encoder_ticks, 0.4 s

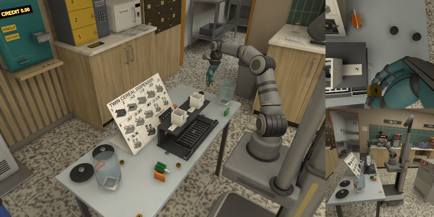R joints 53 37 32 65 -10 89 22, 445 -206 237, -43 57 -70, 52 -47 -71, 17, tips 13 24 104, 20 54 105, 5 53 105. Torso joints 476. Base. Camera -21 898 887, 49 -66 -57, -81 -59 -1
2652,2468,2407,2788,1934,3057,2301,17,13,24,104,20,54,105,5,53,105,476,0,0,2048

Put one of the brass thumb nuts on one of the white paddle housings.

2763,2439,2548,2857,1985,2979,1972,2,14,37,101,19,47,103,5,48,103,476,0,0,2048
